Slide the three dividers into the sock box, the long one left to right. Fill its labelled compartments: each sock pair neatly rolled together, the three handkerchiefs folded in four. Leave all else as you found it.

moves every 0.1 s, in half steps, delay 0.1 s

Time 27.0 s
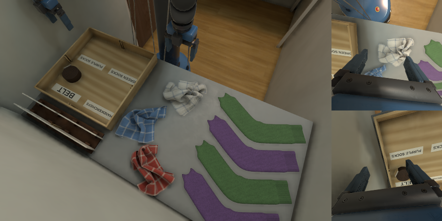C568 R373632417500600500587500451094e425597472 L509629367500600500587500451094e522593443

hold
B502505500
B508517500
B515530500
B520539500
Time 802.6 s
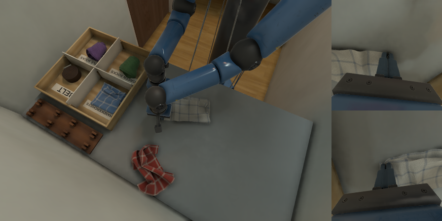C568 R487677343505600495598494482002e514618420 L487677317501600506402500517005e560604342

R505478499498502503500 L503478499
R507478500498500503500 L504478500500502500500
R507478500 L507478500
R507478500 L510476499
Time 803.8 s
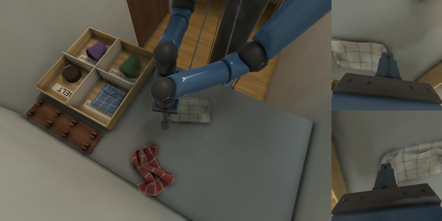C568 R496662341501600494599497483002e513617421 L494662316503600506401501517005e566608344

hold
L500500500
hold
hold
R517494498499498502500 L514494499501498498500
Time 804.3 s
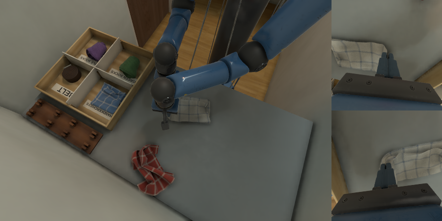C568 R495662341502600494599497483002e513617421 L494662316503600506401502517005e566608344

R532488497 L530488496501496498500
R537488496498498499500 L535488495501496498500
R537490496 L537490496
R537494496498496499500 L537492496501498498500
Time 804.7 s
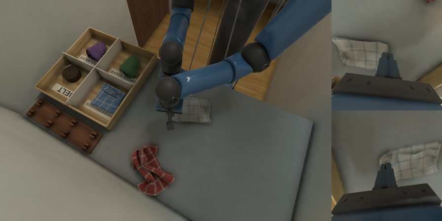C568 R502660340501600493599497485002e512617422 L500660315504600507401503515005e571610344

R537498496498496499500 L537496496501496498500
R537500496499498497500 L537500496500496496500
R540502495500498496500 L539504497
R540506495500496496500 L539506497499498497500
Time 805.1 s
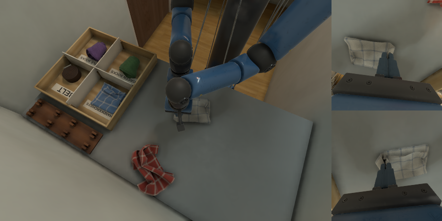C568 R510660340503600492599496487002e511617422 L508660314505600507401504512005e577612346

R540508495499496497500 L540508495500496496500
R539508497498496496500 L538508494500496496500
R537508496 L537510496499498497500
R533510496499498497500 L534510497499498497500
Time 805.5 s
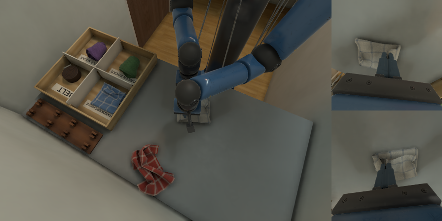C568 R519661339505599491599494490002e510617422 L517661313507599507401507510005e583614348

R530512496 L532510497
R530512496501498498500 L530512496501498498500
R530512496501496498500 L530514496499496497500
R529514498 L527514497
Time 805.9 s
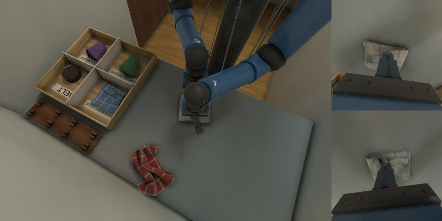C568 R526664338506599492599493491002e510617420 L524664312509599508401508508005e587615349

R527514497499498497500 L526516499500498500500
R524516498499498497500 L524516498500498500500
R520516498 L523516497
R513510498 L513510498
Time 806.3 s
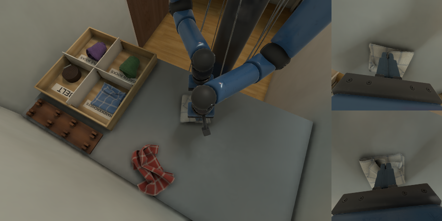C568 R531668337508599492599492493002e510618420 L530668312509599507401509507005e591616351

R505502499500498500500
hold
hold
R507504500 L507502500
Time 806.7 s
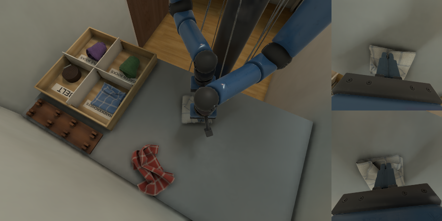C568 R532668337508599492599492494002e510618419 L531669312509599507401509506005e592616351

R514508499500502500500 L514506496501500503500
R515510497499502502500 L515508497501500505500
R513510498499502502500 L513508498501500505500
R510510499 L510510499500500504500
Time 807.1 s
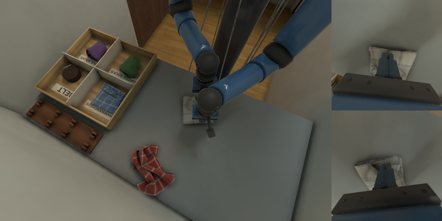C568 R535670336507599491599493493002e510618418 L533670311507599508400506507005e595617353

R507510500499500502500 L507510500500502504500
R504510500500500504500 L504510500501500505500
R504510500 L503510499
R503508499499500502500 L503508499501500503500
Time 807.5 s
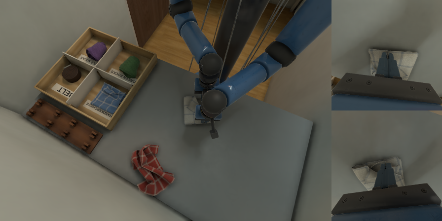C568 R537673336505600491600495492002e510618418 L535672311503600509400502507005e597617354

R501506498501500503510 L503506499500500504504
R500504500501500503506 L502504501500500504500
R500500500499500502511 L500502500501500503508
L500500500501500503500
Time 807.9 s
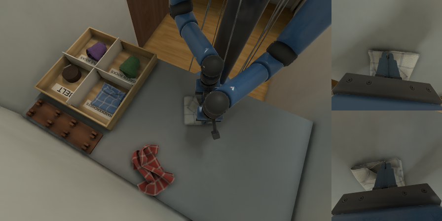C568 R537674336503600491600496492002e510618417 L535674311500600509400500507005e598617355

R502500501500500500518 L500498500501500503515
R507500500 L507498500
R512500500500500500520 L510500499
R512498500 L510500499
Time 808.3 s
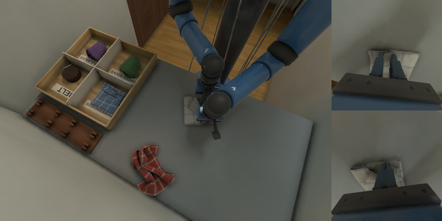C568 R538674336503600491600496492002e510618417 L536673311499600509400498507020e599617356

R507498500500500500518 L509500501499500502504
R505500499 L509500501
R507500500 L507500500501500503500
R509500501 L507498500
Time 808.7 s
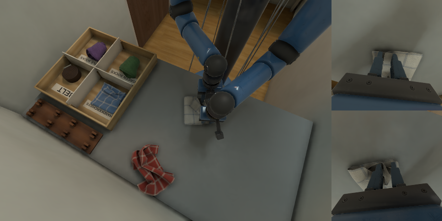C568 R540674336503600491600497492024e510618416 L538674311498600509400497507024e601618357

R512500500501500498500 L510500499
R512500500 L513500498
R512500500 L514500499
R514500499498500499500 L514500499499500502500
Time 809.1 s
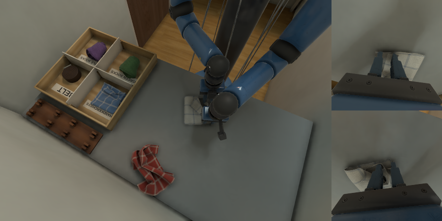C568 R542674336503600491600496492024e510618415 L540673310497600509400496507024e602618358

R517498498 L514500499
R516498500 L514498499
R514500499501500498500 L514500499
R513500498 L514500499502502501500
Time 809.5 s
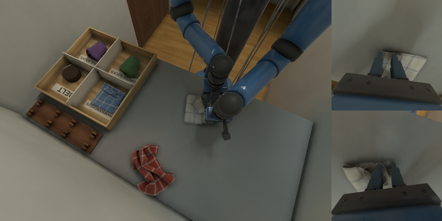C568 R545674336504599491600495492024e511618414 L543673310496600509400496507024e604618360

R513498498 L514500499
R513494498499500497500 L512496500
R512490500 L510490499
R509486501499500497500 L509486501
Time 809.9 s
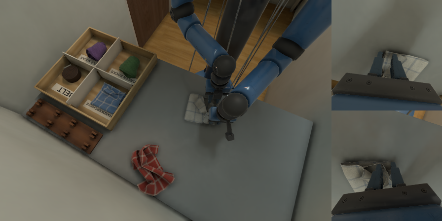C568 R548673335505599491599494492024e511618413 L546673310496599510400495507024e605618361

R504484500499500497503 L506484501500498500503
R500482500500500500500 L500480500
R493478500 L494478499498500499504
R486476501 L486476501
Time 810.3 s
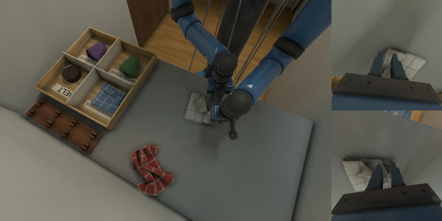C568 R549669335506599490599493492027e511618413 L547669310496599509400495507024e605618361

R478474501 L478474501501500498504
R471472502501500503500 L470472504501500498500
R468472503 L468474503
R480482502501500503503 L480482502501500498500
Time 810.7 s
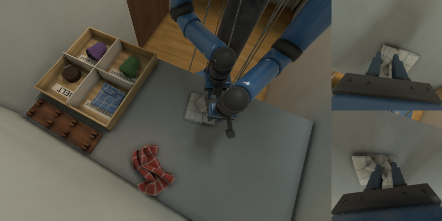C568 R544663336505599491600494492027e511618415 L542663310497600509400496507030e602618357

hold
R500500500500500500500 L500500500500500500500
hold
hold
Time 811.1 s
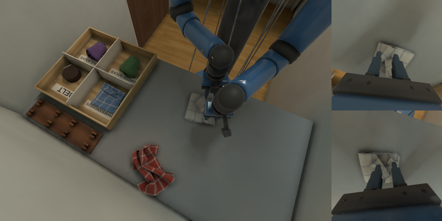C568 R542662336505599491600494492030e511618415 L540662310497600509400497507030e601618357

hold
hold
R489498503500504500500 L485500505500504500500
R478498506499508502500 L469500510499510497500
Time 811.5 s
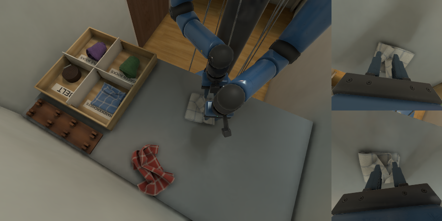C568 R541662336505599491599494491030e510618415 L539662311497600509400497508030e600618356

R475500507499510502500 L464500509499510497500
R474502508501510503500 L464500509500510500500
R475502507501508503500 L467502509500510500500
R478502506501508503503 L470502508501510498503
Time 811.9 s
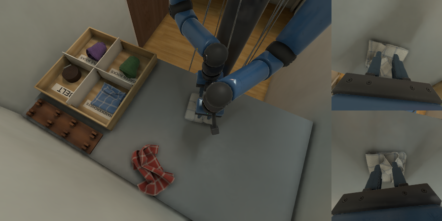C568 R535662338502600491599496484030e510618418 L531662313500600509401498516030e596617354

R478504506500508500500 L471502506499508497500
R478504506500508500500 L471504506498508499500
R478506506502506501500 L471506506498506499500
R477508503501506503500 L473510507499506497500
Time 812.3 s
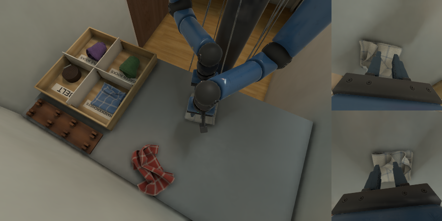C568 R531663339502600491598497478033e509617420 L525663314502600508402500522033e591616351

R479512504501506503500 L474512506498506499500
R479514504502506501500 L474512506498506499500
R479514504502506501500 L478512506499506497500
R482514503500506500500 L479512504500506500500
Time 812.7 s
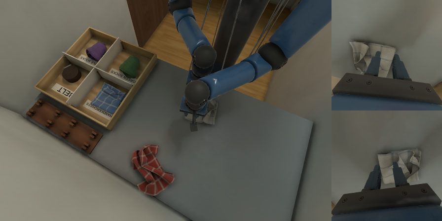C568 R526666340500600492596498474033e509617422 L519666316504600507404502527033e586615350

R488510500 L487508502500504500500
hold
L500500500
hold
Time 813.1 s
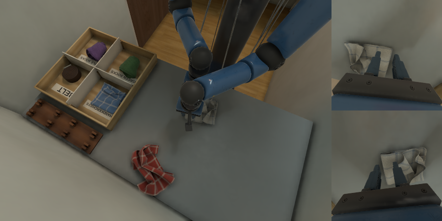C568 R524667340500600492596498472033e509617423 L517667316504600507404502528033e585615350

hold
hold
R501520503501500503500 L496520500
R500540504 L491540499501498503500
R500538504501500503500 L493538500
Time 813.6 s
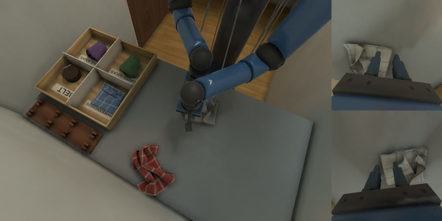C568 R524670340499600492596499472033e509617423 L517671316504600507404502528033e585615349

R499524502 L497526501
R500514500 L500514500
R500510500 L500508500
L500504500
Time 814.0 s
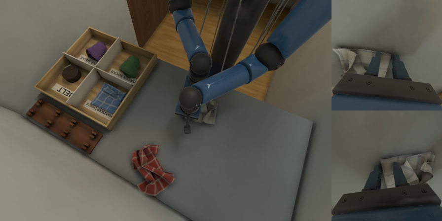C568 R524676340498600492596500472033e509617423 L516676316503600508404501528033e585615349

R500502500 L500502500
hold
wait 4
R500502500 L502502501
L502506501
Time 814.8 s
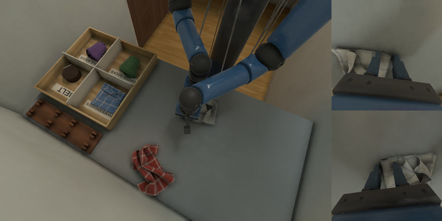C568 R524676340498600492596500472033e509617423 L516676316503600507404501527033e585615349

R500502500 L500508500
R500502500 L500506500
R500504500 L500506500
hold
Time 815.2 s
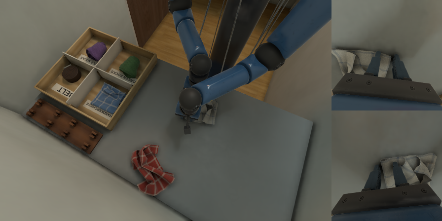C568 R524677340498600492596500472033e509617423 L516677316503600507404501527033e585615349

hold
R501502498500500500494 L500506500500500500494
R504504498 L503506499
R505504499500500500488 L505506499502500501488
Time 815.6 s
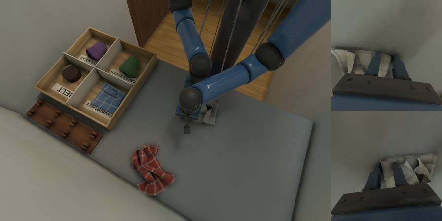C568 R525677340498600492596499472032e509617423 L516677316504600507404502527028e585615349

R505502499 L508504498
R506502497502500501483 L508506498499500502492
R506504497 L508506498
R508504498500500500492 L508506498500500500493
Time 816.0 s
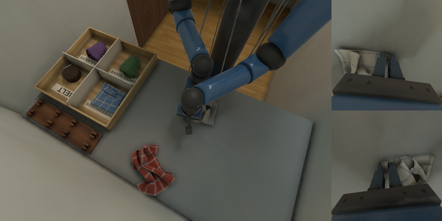C568 R526677340498600492596500472015e509617422 L518677316503600507404501527013e586615350

R508504498500500500492 L511506497501500498493
R508504498500500500494 L513506498503500499495
R505504499500500500494 L510506499502500501495
R503504499500500500495 L504506500500500500495
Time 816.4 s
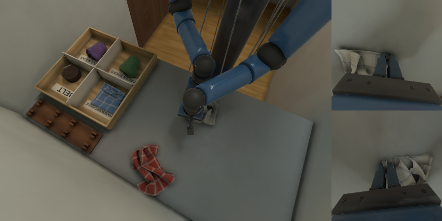C568 R528677339498600492596499472011e509617421 L519677315502600507404500527011e587616350

hold
hold
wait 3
R500494500 L503496499
R500482500 L504484500
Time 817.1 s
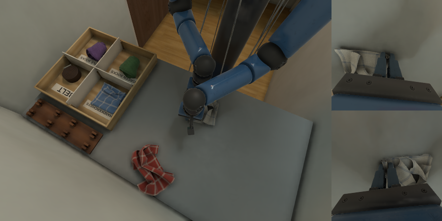C568 R528677339498600492596499472011e509617421 L519677315503600507404501528011e587616350

R502472501 L503472499
R504466500 L503464499500502500500
R507460500 L507458500
R509454496 L511452497
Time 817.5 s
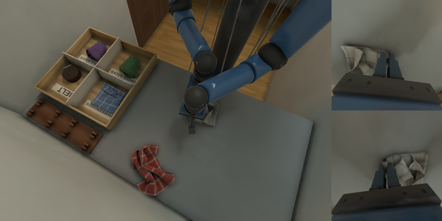C568 R528670339498600492596499472011e509617421 L520671315503600507404501528011e588616351

R515446495 L515446495
R517442494 L516444496
R511462497 L511464497
hold
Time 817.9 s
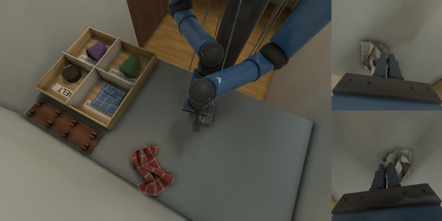C568 R531659338498600492596499472011e510618418 L523659314502600507404500528011e589616351

R500500500 L500500500
hold
hold
hold
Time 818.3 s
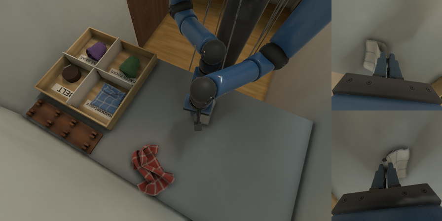C568 R531659338498600492596499472011e510618417 L523659314503600507404501528011e589616350

hold
R500494500 L500494500
R500482500e501482498 L500482500e500482500
R500466500e501464498 L500466500e500464500
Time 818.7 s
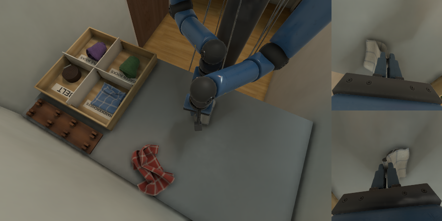C568 R531657338498600492596500472011e510616417 L523657314503600507404501528011e589615350

R500454500e501456498 L500454500e500456500
R502448501e502458497 L502448501e498458499
R502452501e502460497 L502450501e498458499
R500458500e501460498 L500458500e498460499
